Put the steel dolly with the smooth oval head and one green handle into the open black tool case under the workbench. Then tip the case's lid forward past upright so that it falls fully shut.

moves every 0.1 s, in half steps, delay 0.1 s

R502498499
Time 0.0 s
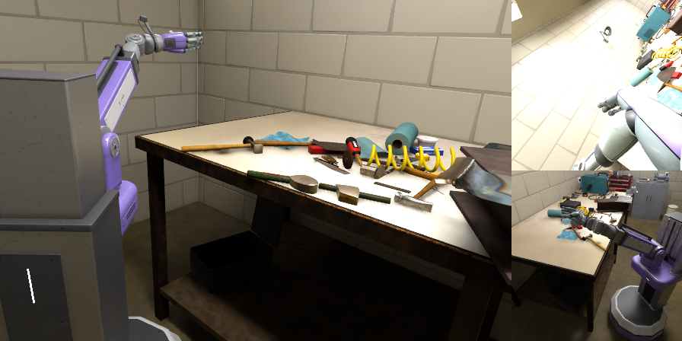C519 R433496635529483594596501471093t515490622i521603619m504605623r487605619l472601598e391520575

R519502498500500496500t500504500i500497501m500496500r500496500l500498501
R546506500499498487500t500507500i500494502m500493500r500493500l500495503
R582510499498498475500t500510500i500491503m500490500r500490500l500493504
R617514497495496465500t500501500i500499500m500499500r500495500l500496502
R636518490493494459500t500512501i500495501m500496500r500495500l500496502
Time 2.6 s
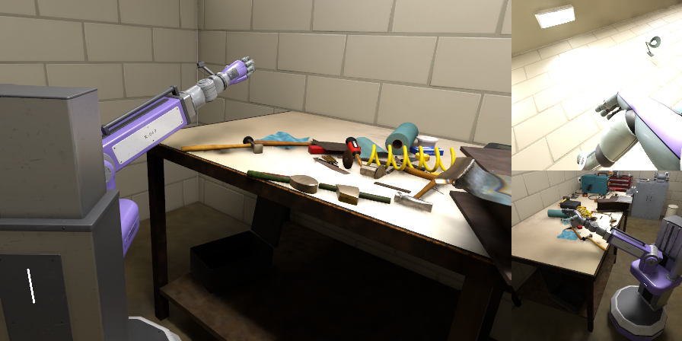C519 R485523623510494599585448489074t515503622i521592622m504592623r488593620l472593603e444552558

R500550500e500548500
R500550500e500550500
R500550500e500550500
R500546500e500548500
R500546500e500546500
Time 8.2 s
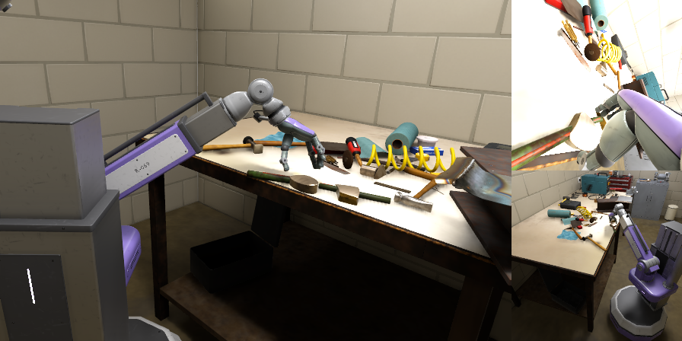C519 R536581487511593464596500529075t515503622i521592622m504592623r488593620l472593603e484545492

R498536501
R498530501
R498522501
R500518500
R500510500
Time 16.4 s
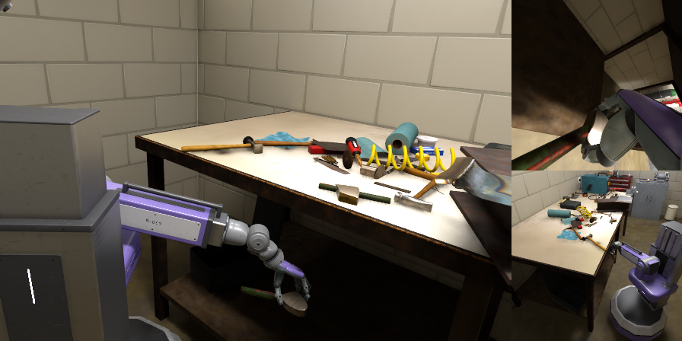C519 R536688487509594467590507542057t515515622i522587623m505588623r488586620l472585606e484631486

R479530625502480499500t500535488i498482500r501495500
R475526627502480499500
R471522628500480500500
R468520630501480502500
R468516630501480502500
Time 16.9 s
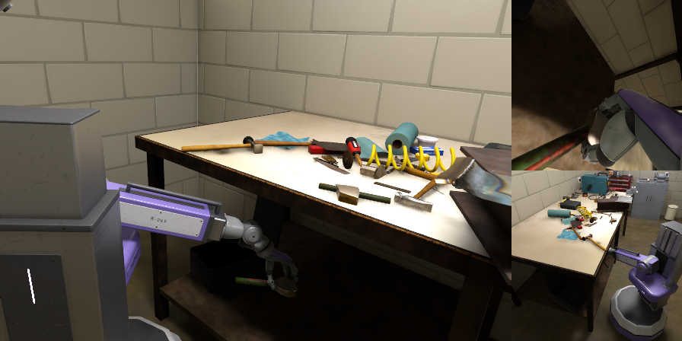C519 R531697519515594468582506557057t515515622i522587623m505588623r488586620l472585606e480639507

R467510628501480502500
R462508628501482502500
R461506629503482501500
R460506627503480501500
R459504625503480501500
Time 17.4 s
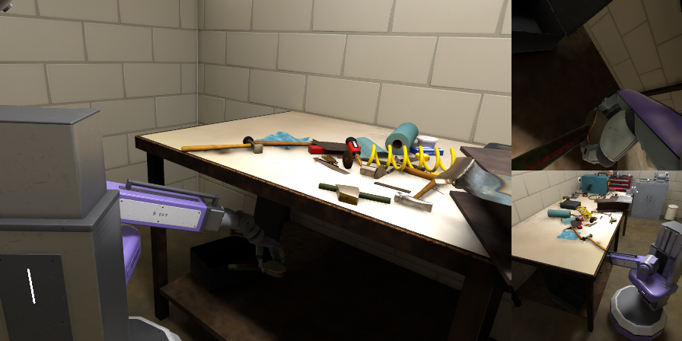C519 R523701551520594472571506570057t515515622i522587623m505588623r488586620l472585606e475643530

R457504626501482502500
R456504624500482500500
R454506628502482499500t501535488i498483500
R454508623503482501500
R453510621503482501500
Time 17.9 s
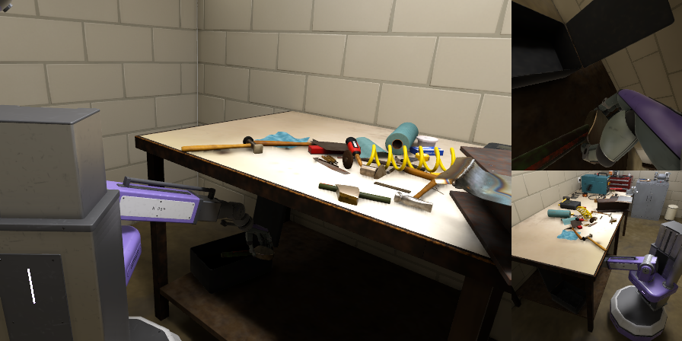C519 R513705583525594475559505580057t515515622i522587623m505588623r488586620l472585606e469646553

R455512612502484499500
R459512601502486499500
R466510581500488500500
R471508563500490500500
R483502536
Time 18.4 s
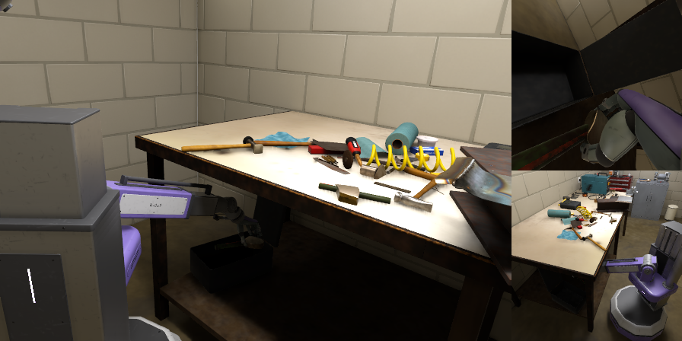C519 R503709608529593479549504587057t516515622i521587623m505588623r488586620l472585606e463651573

hold
R498492501501500502500
hold
hold
R493500518500496500500
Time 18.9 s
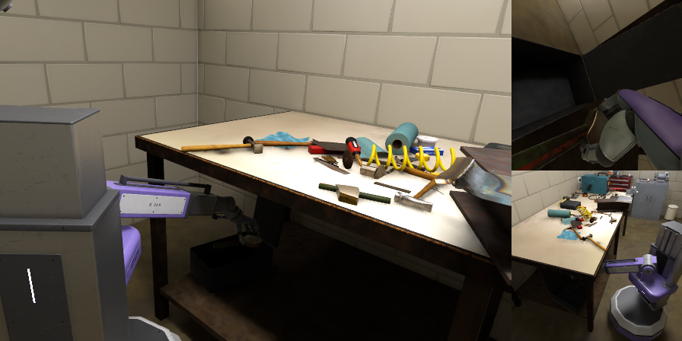C519 R502710611529594480547504588057t517515622i521587623m505588623r488586620l472585606e462652577

R484510542500494500500
R471520568501490497500
R464526582501488497500
R460532588501486497500
R460536588502488499500
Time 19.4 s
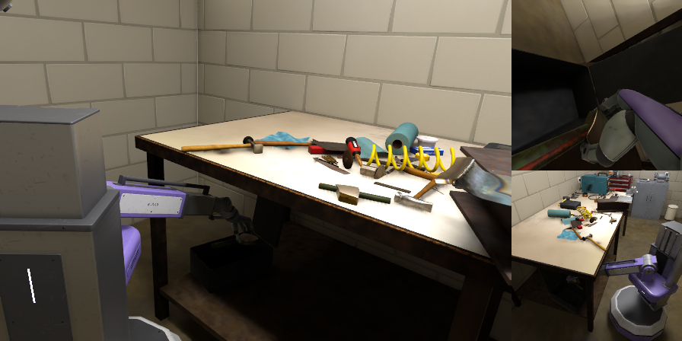C519 R496716626532593483541503591057t517515622i521587623m505588623r488586620l472585606e459657587

R463546580502488499500t498536488
R467558569502490499500
R477570547
R484582529502496499500
R494584511
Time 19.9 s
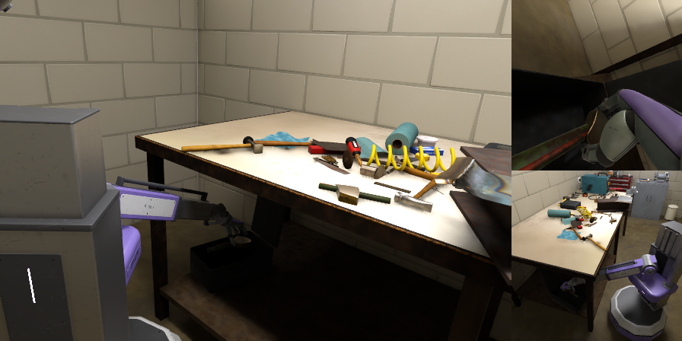C519 R489733643534593487533501594057t516515622i521587623m505588623r488586620l472585606e454672602

R497578503
R497568499
R497560499
R497552499
R500544500
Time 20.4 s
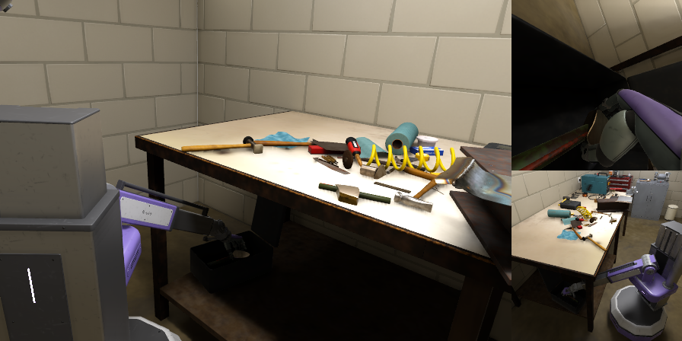C519 R488753644535593488533500595057t516515622i521587623m505588623r488586620l472585606e454691604

R497536499
R497532499
R497528499
R497524499
R497518499
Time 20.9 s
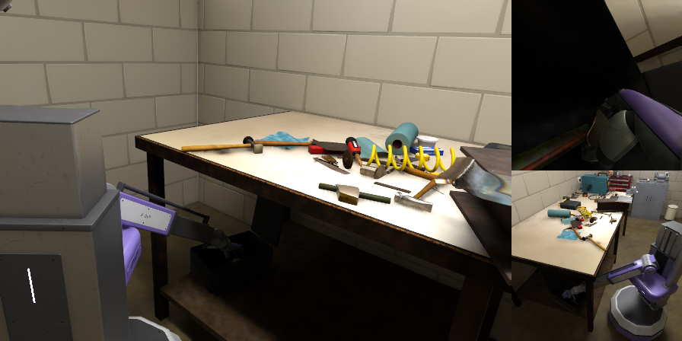C519 R488764644535593488533500595057t516515622i521587623m505588623r488586620l472585606e454701605

R497514499
R497506499
hold
hold
Rt503535489i499484500m500487499
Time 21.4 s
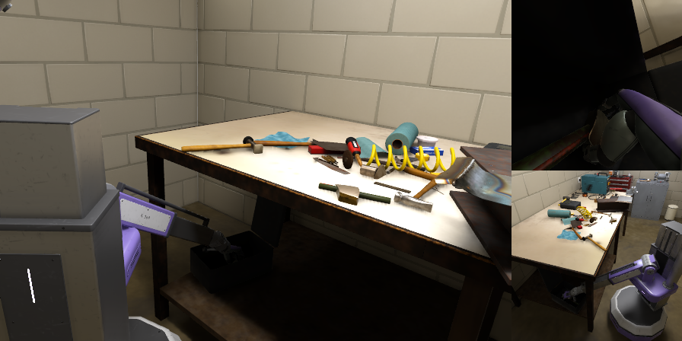C519 R488767644535593487533501595057t513515622i521586623m505588623r488587620l472585606e454705605

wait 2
R502502499t502524494i499490500m501491499r500496500
R502500499t500506499i500498500m500498500r500499500
R502498499t500499500i500501500m500501500r500501500
R502496499l500501500
R500494500i500501500m500501500r500501500l500502500
R500490500t499500500m500501500r500502500
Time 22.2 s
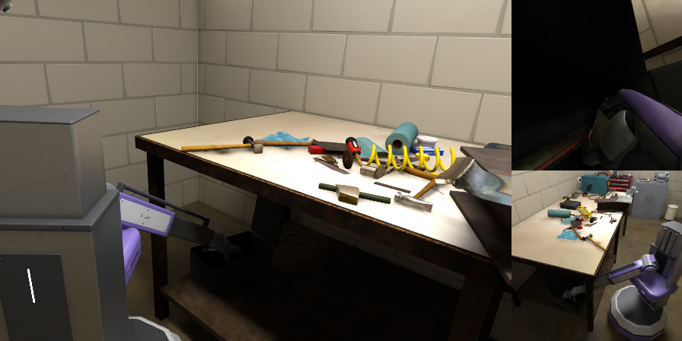C519 R488767644535593487533501595061t513513622i522588623m504590623r488588620l472585606e455705605

R502484499t500497500i500503500m501504500r500504500l500504499
R504474500t501490500i499507499m500507500r500507500l500507497
R504450500t502486500i499509498m500510500r500507500l500508497
R504422500m500507500r500507500l500507497
R504402498503502501500i500502500m500503500
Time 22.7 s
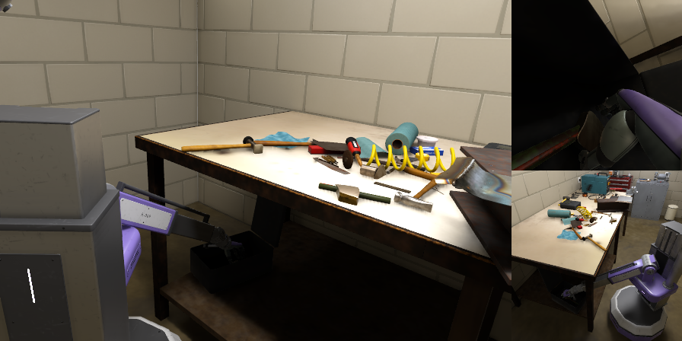C519 R489759644535593488533500595080t514502622i521596621m504598623r488596620l472593603e455700605

R507396497505504502500m500499500r500501500
R521394488513512510500m500498500
R539398480523522518500m500497500
R558412472533532525500m500498500
R567428468539536529500
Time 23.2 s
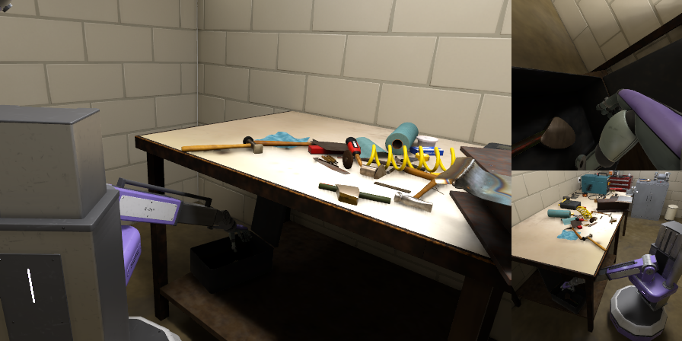C519 R494733642525597496543493590084t515498622i521597621m504598623r488598620l472596602e459677600

R572438466544538531500
R576440464545538533500
R576442464545538533500
R577442466545536533500
R578444470548534534500
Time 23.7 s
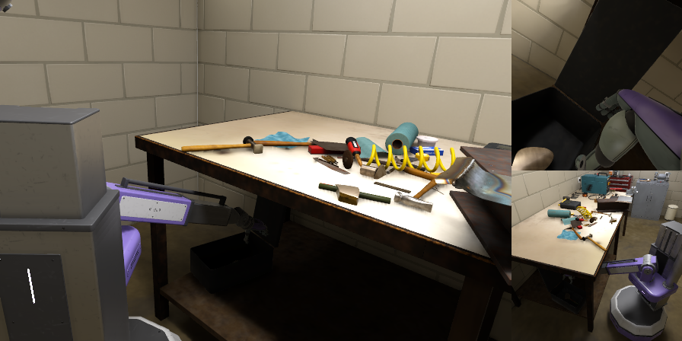C519 R512718634501596529574479564084t515498622i521597621m504597623r488598620l472596602e476667584

R579448476548532534500
R579450487550528535500
R578450498552526534500
R576452513552524534500
R570454526552520534500
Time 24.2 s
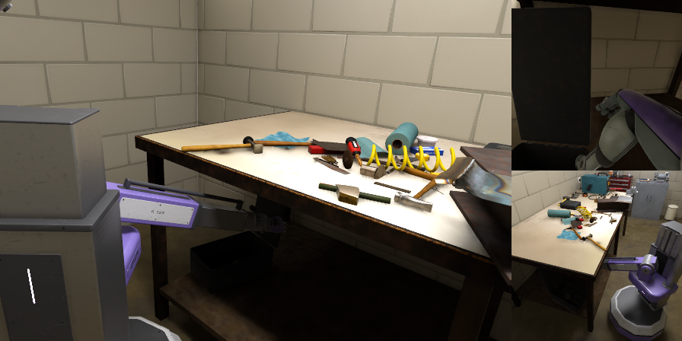C519 R532704632488572568593484534084t515498622i521597621m504597623r488598620l472596602e494665572

R561460539551516532500
R547464547546512530500
R534470546539510524500
R522474540530508519500
R511484526518504512500
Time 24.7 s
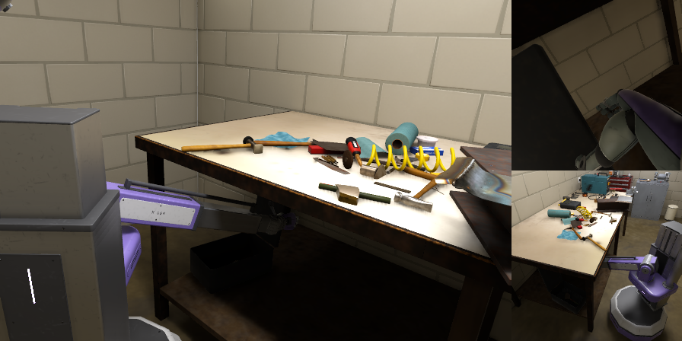C519 R545694643483536592598498519084t515498622i521597621m504597623r488598620l472596602e507670576

hold
hold
hold
R499498498
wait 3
R492498512
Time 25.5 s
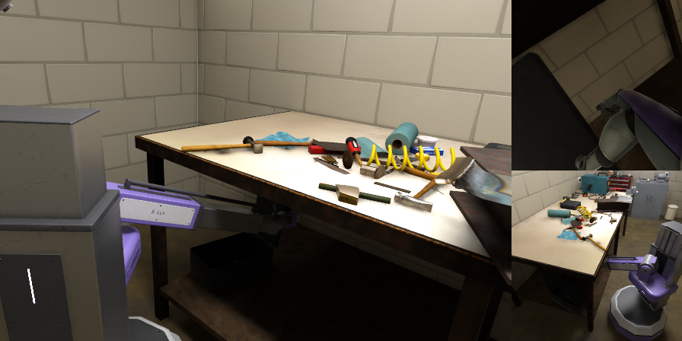C519 R546692645483531593598501518084t515498622i521597621m504597623r488598620l472596602e509671578

R483496527
R477496543
R473496547501500497500
R468494532
R461490506
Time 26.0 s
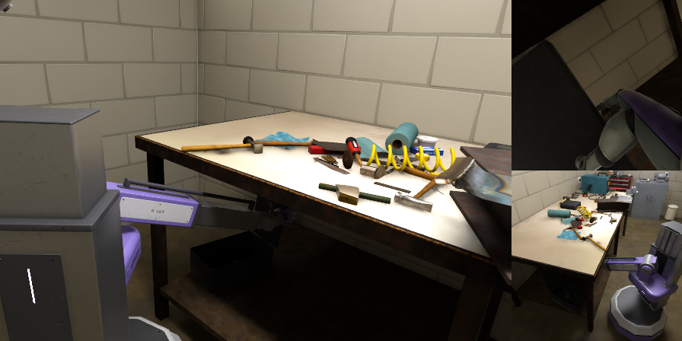C519 R541692654483531594598500518084t515498622i521597621m504597623r488598620l472596602e505671584

R457486482
R450484470
R444484463
R444486457i500498501
R449490448
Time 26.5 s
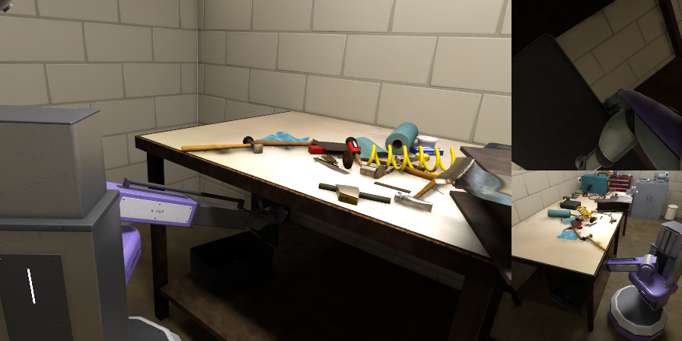C519 R529689648483531594598500518085t515498622i521598621m504597623r488598620l472596602e495668580

R455494439i501498501
R476498425i501500500
R496502417
R513504416i500501500
R521504423
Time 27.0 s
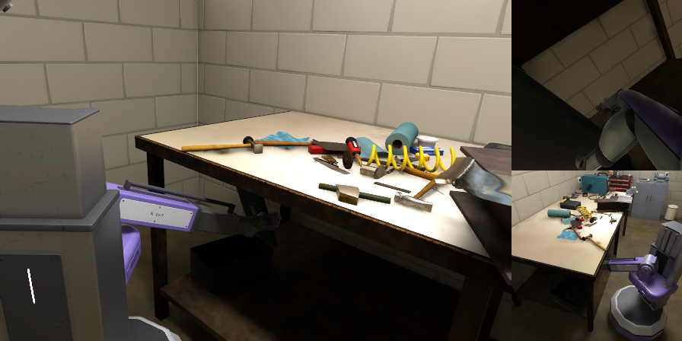C519 R522689630483531594598499518084t515498622i522596621m504597623r488598620l472596602e486667565

R521502434
R519502444
R511502467
hold
hold
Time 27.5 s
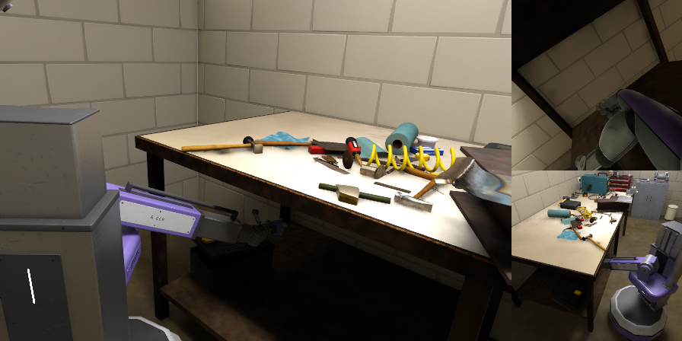C519 R527690616483531594598499518084t514498622i522597621m504597623r488598620l472596602e489667551

hold
hold
R479508512494494501500t501501500i499498500m500499500r500499500l500499501
R458520523485488500500t501505500i499495501m500495500r500496500l500496502
R438532532477482497500t500508500i500492502m500492500r500492500l500493503
R424540536472478495500t500510500i500492502m500489500r500490500l500491503
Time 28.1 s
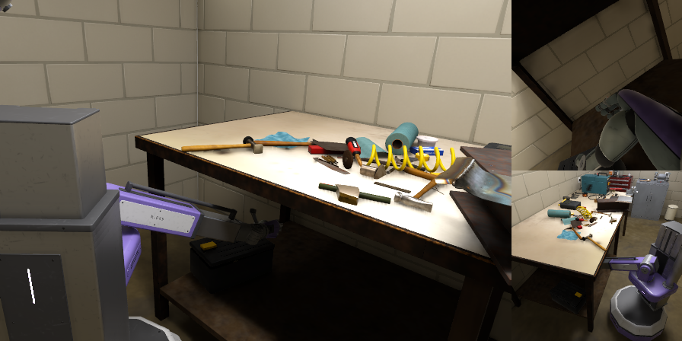C519 R521693619478537590597501523079t515500622i521593622m504594623r488595620l472593603e487667553

R421542533469478494500t500511500i500490501m500489500r500489500l500491503
R421544528466480493500t500509500i500490500m500489500r500489500l500490503
R425542522468480492500t500507500i500490500m500489500r500489500
R427540519469480490500t500505500i500491500m500488500r500489500l500492502
R432536515468482488500t500506500i500490500m500488500r500489500l500491501
